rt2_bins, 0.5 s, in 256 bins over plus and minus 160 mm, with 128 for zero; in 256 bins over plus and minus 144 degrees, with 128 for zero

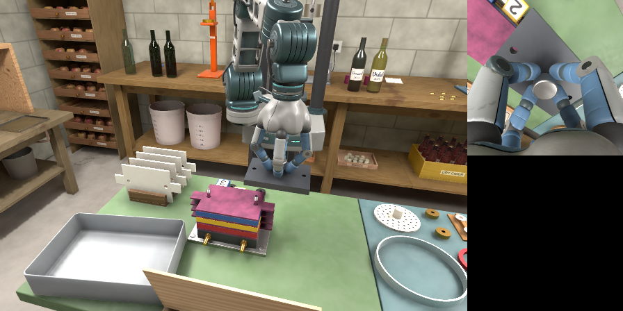R 547 58 183, 0 0 -100, 2 100 0, 24, tips 0 -22 156, 21 0 157, 0 22 157, -22 0 157. Base. Camera 1117 76 510, -86 -19 -48, -22 98 1

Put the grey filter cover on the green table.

0 94 202 104 128 128 128 240 128 127 129 128 128 128 128 128 128 128 128 128 128 128 128
